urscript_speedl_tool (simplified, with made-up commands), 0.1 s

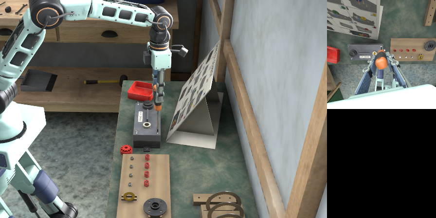R 1 811 1300, 0 100 0, 27 0 -96, 32. Base. Camera 1051, 1 56 83, 100 -3 0

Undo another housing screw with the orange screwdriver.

speedl(in_tool([-0.008, 0.001, -0.001, -0.05, 0.06, -2.30]), a=5)
rq_move(255)
set_base([0.000, 0.000, 0.00])
